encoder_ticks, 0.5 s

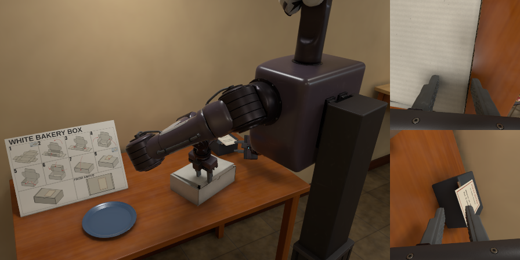R joints 40 53 -110 95 56 -37 -7, 514 -257 91, 92 -3 -39, 36 -30 88, 30. L joints 50 37 -78 106 -68 -33 65, 398 50 106, 13 -22 -97, -98 -20 -8, 47. Torso joints 856. Base. Camera -447 799 876, 69 -57 -44, -63 -78 2
2507,2654,801,3130,2683,1626,1973,30,2621,2466,1159,3252,1279,1667,2791,47,856,0,0,2048

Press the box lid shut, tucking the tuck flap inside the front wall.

2508,2547,763,2980,2810,1580,1800,30,2681,2405,1117,3146,1215,1790,2804,47,855,0,0,2048
